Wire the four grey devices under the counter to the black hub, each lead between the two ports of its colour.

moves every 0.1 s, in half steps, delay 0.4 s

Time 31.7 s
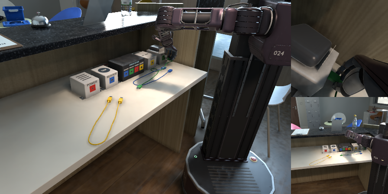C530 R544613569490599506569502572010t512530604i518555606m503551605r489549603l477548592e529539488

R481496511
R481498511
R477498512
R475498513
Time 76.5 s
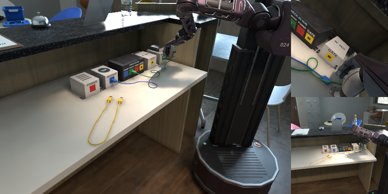C530 R543604549498600497418500557027t513520604i518559605m504559605r489559602l477561592e548522488

hold
hold
hold
hold
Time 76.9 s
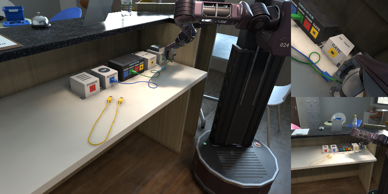C530 R543609552498600496413500550027t513520604i518559605m504559605r489559602l477561592e547531491

R482506489502504506500t500501500r500497500l500496500
R460514482505510509500t501508499i500497500m500498500
R445522475506514511500t500503500i500499500m499500500r500497500
R443526475508514510500t501509498i500495499m500497499
R459532480505512509500t500501500i500499500m500499500
R477534489t500508498i500496499m500497499
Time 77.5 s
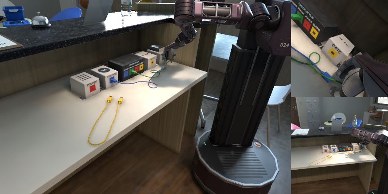C530 R542609551497600497414499550027t513520604i518559605m504559605r489559602l477560592e547530491

R494528494t499499500i500501500m500500501
R503520497499500498500t500502500i500498500m500499500
R508510497499500496500t500498500i500501500m500501500r500501500l500501500
R509504497497500497500t500495501i500502500m500502500r500503500l500503500
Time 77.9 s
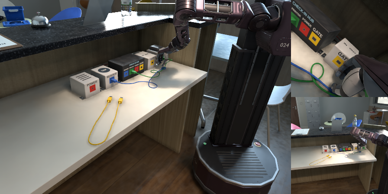C530 R531615547491600502419491558016t514527603i518555605m504557604r489556602l477557592e547527489

R510502499496500495500t499491502i500504501r500503500l500504500
R515502499496500495500t499491502i500504501
R516502503498500494500t499492501r500501500
R520502508498500494500i500501500
